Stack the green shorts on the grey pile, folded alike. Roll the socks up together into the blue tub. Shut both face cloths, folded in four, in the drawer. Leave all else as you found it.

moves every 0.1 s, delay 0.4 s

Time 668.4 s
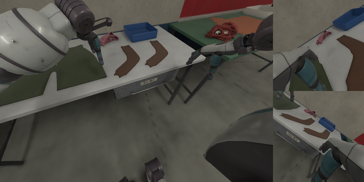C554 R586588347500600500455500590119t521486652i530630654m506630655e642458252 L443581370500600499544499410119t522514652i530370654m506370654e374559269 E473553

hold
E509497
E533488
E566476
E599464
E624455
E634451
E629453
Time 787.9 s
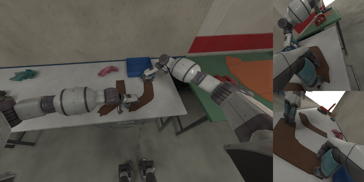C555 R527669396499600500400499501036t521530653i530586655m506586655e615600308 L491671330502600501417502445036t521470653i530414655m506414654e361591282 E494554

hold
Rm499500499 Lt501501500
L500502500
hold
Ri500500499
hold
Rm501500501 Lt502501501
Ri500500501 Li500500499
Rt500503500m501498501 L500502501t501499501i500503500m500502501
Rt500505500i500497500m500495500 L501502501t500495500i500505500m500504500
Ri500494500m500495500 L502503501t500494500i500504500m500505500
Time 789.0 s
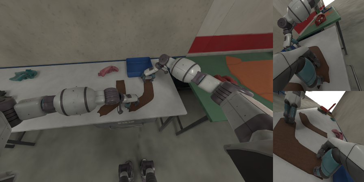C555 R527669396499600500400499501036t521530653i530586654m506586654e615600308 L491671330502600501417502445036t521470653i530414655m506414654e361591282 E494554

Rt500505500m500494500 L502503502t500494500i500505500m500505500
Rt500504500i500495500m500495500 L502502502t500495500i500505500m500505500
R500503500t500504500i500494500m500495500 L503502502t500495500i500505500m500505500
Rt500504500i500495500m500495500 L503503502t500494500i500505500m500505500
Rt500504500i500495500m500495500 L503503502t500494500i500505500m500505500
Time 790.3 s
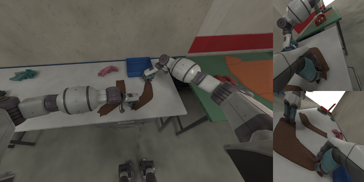C555 R527669396498600500400498501004t521544653i530569655m506568655e615600308 L493671332501600501417502445003t521454654i530431655m506430655e363592284 E494554

Rt501513496i500490497m500496498 Lt501484495i499511496m500504498
Rt503528489i499479492m501491495 L500502501t503469489i499519492m501507495
Rt505540481i498471487m501486493 Lt505457481i498527487m501511493
R500503501t505541480i497472486m501487493 L500503501t506459480
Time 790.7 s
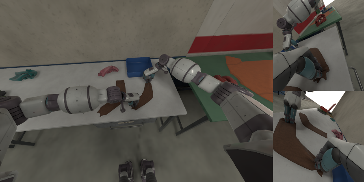C555 R527669396498600500400498501000t521546654i530565656m506563655e615600308 L494670332502600501417502445000t521453655i530435656m506436655e364593284 E494554

Rt505540481 Li496521489
Li497522489
hold
Lt507463482
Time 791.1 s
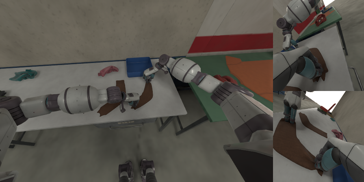C555 R527669396498600500400498501000t521548654i530563655m505560654e615600308 L494671332502600501417502445000t520447653i532441654m505435655e364593284 E494554

hold
R500502500 L500501501
R499498500500499500500 L499498500
R498493500 L498493500
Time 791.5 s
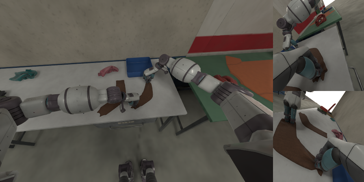C555 R527669396498600500400498501000t522549654i531564655m507561654e615600308 L494671332502600501417502445000t519447653i530440654m504436655e364593284 E494554

R496489500 L497488500i498524488
R495487499 L496486500
R494486499 L495486499
R492486499500499500500 L493486498499499500500
R487485499 L489485498
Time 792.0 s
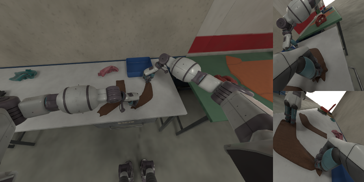C555 R527668396498600500400498500000t522549654i531564655m507561654e615600308 L494669332502600501417502445000t519447653i530440654m504436655e363592284 E494554

R482484499500499500500 L486484497500499500500
R478485499 L482485498500498500500
R476488498499498500500 L480488497e485485488
R475493498 L478492497500498500500e484485486
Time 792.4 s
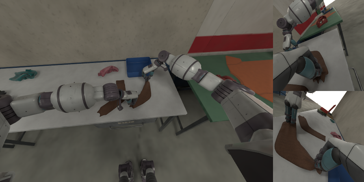C555 R523661396498600500400498500000t522549654i531564655m507561654e615598309 L491662332502600501417502444000t519447653i530440654m504436655e360588283 E494554

R475495499500498500500 L478496497
R475498498e487499509 L479499496499498500500
R476498499500498500500 L480498497
R478499499 L482498498500499500500
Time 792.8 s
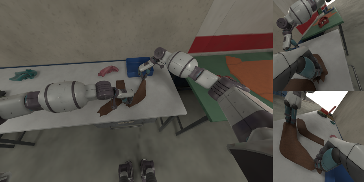C555 R514655395498600500400498498000t522549654i531564655m507561654e611597313 L483656331502600501418502442000t519447653i530440654m504436655e354583279 E494554

R480500499500499500500 L483499498500499501500
R482499499 L485500497
R485499499501499501500 L487500498500499500500
R486500499 L488500498
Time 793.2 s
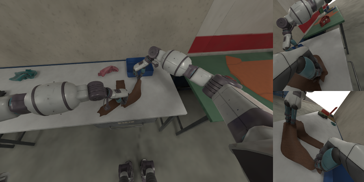C555 R503654395499600500400499495000t522549654i531564655m507561654e605596317 L474655329502600501420502440000t519447653i530440654m504436655e348578272 E494554

R488501498500499500500 L490500498500499500500
R493500499 L493500499
hold
hold
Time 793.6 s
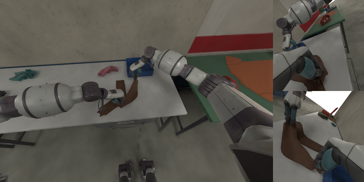C555 R496654394498600500400498494000t522549654i531564655m507561654e600597319 L468655328502600501421502439000t519447653i530440654m504436655e344576266 E494554

hold
hold
hold
hold
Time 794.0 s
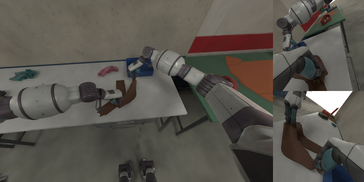C555 R493653394498600500400498493000t522549654i531564655m507561654e598597320 L465655328502600501421502439000t519447653i530440654m504436655e343575264 E494554

R495500500 L497500499
R491501500 L493500499500499500500
R487500499500499500500 L490501499
R487500499 L488501498500499500500
R485500499500499500500 L487500498500499500500
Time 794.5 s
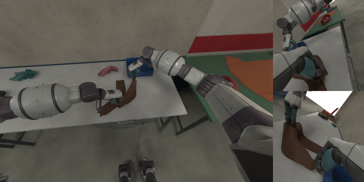C555 R493654394498600500400498493000t522549654i531564655m507561654e597598320 L465655328501600501421502439000t519447653i530440654m504436655e343575264 E494554

R484501499500499500500e488497506 L487500498500499500500
R482501499 L486501498500499500500
R481500500500499500500 L484501497500498500500
R479502499500498500500 L482502496
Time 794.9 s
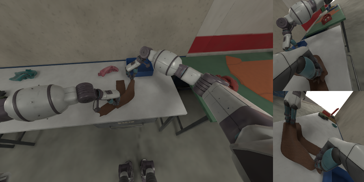C555 R488654394498600500400498492000t522549654i531564655m507561654e594598321 L461655327501600501422502438000t519447653i530440654m504436655e341573260 E494554

R478501499 L482501497500499500500
R478502498501499500500 L482502498500498500500
R479504498500499500500 L482505497
R480508499500499500500 L482509497500499500500e494493488
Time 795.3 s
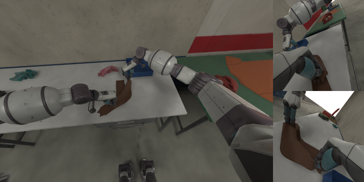C555 R481654394498600500400498491000t522549654i531564655m507561654e588598323 L455655327501600501423502436000t519447653i530440654m504436655e338571255 E494554

R481512499500498500500 L483512498500499500500e496495490
R483515499 L486514498500498500500e497498492
R485514499501499500500 L488514498e498500493
R488515498 L490515498
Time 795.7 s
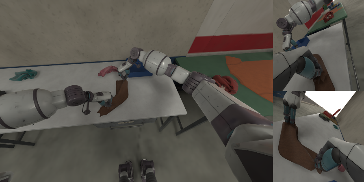C555 R471656393498600500401498489000t522549654i531564655m507561654e581599325 L447657325501600501424502435000t519447653i530440654m504436655e335568249 E494554

R490512499 L491512499
R492511500 L493510500500499500500
R493512499500499500500 L495511499
R495510500 L495511499
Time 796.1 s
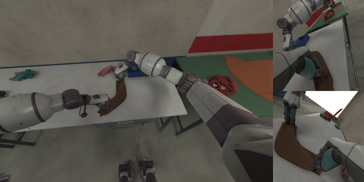C555 R464662392499600500401498487000t522549654i531564655m507561654e573601326 L441663324502600501426502433000t519447653i530440654m504436655e334567245 E494554

R496508500 L496509499
R497505499 L498505500
hold
hold
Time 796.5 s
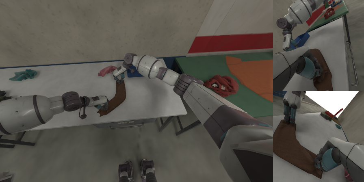C555 R460666392498600500401498486000t522549654i531564655m507561654e569603326 L438668324501600501426502432000t519447653i530440654m504436655e333568243 E494554

hold
Rt504535484i497476489m500491494 L499500499t507468485i498519491m503510495
Rt501514493i498496497m499505498 Lt504489495i499502498m502497498
Rt500490498i499515499m498518500 L498500498t502514500i500482501m501486500
Rt500481500i499521500m499524502 L498500498t502523501i499476501m500480500
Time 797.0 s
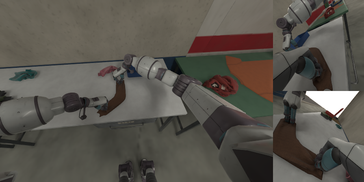C555 R459668392498600500401498486000t522549654i531564655m507561654e567604325 L437669324501600501426502432000t519447653i530440654m504436655e333568243 E494554

Rt501477501i500522499m499521501 L497500498t504526501i500477500m500481500
Rt500486501i500512500m500510500 L498500498t501514500m500490500
Rt500496500i500503500 L498500498m500498500
L498500498i500499500
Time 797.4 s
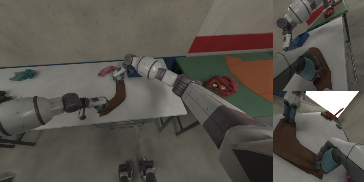C555 R459668392498600500401498486005t521547652i530571654m506572653e567604325 L436669323501600501426502432002t520451652i530431654m506427654e333568243 E494554

L498501498
R500501500i500499500 L498501498t500499500
L498501498
L498501497
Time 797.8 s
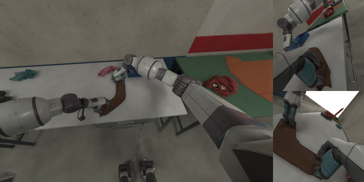C555 R459668392498600500401498486038t522529653i530588655m506587654e568604325 L436669323501600501426502432037t522471653i530414654m506413654e333568241 E494554

L498501497
L498501498
R500501500 L498501499
hold
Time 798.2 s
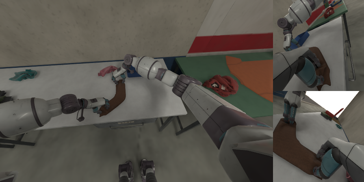C555 R459668392498600500401498486037t522529653i530586655m506587654e567604325 L435670322501600501426502432036t522470653i530414654m506414654e332567240 E494554

hold
hold
hold
R500492500
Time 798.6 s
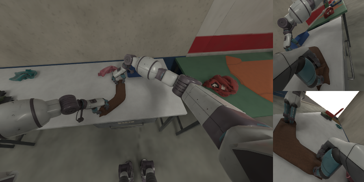C555 R459669392498600500401498486037t522529653i530586655m506587654e567604325 L434670321501600501426502432036t522470653i530414654m506414654e332567239 E494554

R500484501
R501479501
R502480500499499500500
R503481500
R504482501
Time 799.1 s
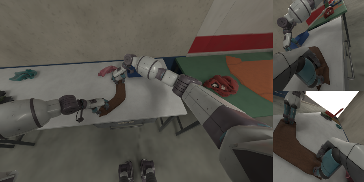C555 R459666392498600500401498486037t522529653i530586655m506587654e568604325 L434670321501600501426502432036t522470653i530414654m506414654e332567239 E494554

R508484501500501501500
R512484501
R519484499499501501500
R526483499499502502500e528494497
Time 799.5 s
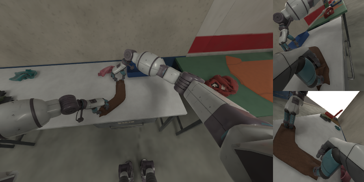C555 R460658392498600500401498485037t522529653i530586655m506587654e570601327 L434670321501600501426502432036t522470653i530414654m506414654e332567239 E494554

R535484498
R542484497500502502500
R546486496499502502500
R549488495499502502500
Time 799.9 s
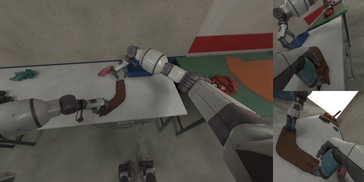C555 R467651392497600499401497487037t522529653i530586655m506587654e576599327 L434670321502600501426502432036t522470653i530414654m506414654e332567239 E494554

R549491495499502502500e542495483
R548495494499502502500
R544498494499502503500
R540499493499502504500
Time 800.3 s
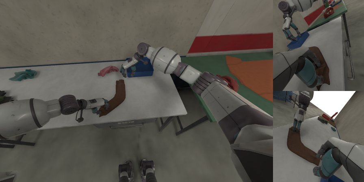C555 R482645391494600500401494490037t522529653i530586655m506587654e592597322 L434670321502600501426502432036t522470653i530414654m506414654e332567239 E494554

R537501492499502505500
R535501492499502505500
R533502492499503505500e528499478
R530502492500503505500
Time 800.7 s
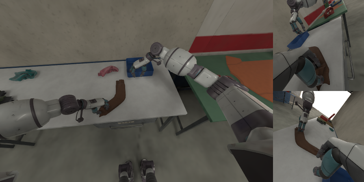C555 R504642388490599500401490493037t522529653i530586655m506587654e609596314 L434670321502600501426502432036t522470653i530414654m506414654e332567239 E494554

R527502492500502504500
R524503491499501503500
R521503493499501503500
R519504493500502503500
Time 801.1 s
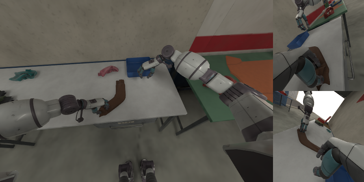C555 R519642384482598500402482497037t522529653i530586655m506587654e622597304 L434670321502600501426502432036t522470653i530414654m506414654e332567239 E494554

R518504493500501503500
R516503494500501502500
R510503497
hold
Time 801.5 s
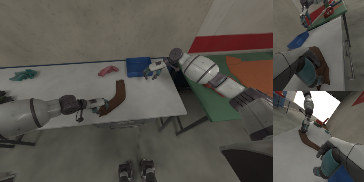C555 R529643381477597500403477499037t522529653i530586655m506587654e631597296 L434670321502600501426502432036t522470653i530414654m506414654e332567239 E494554

R500500500499500500500
hold
hold
L500502499
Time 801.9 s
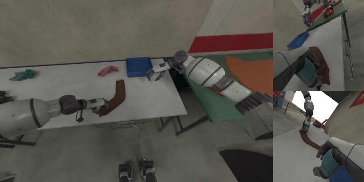C555 R534644379474597501403474501037t522529653i530586655m506587654e635597290 L434670321501600501426502432036t522470653i530414654m506414654e332567239 E494554

L500503500
L500504500
L500504500
Li500500501
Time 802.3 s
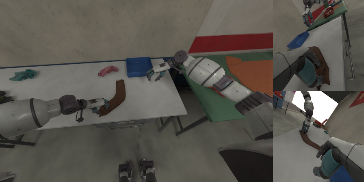C555 R534644379474597500403474501037t522529653i530586655m506587654e635597290 L434670321501600501426502432036t522470653i530414654m506414654e332567239 E494554

Lm500499501
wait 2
Lt499500501i500498501
Li500498500m501498501
R500500501
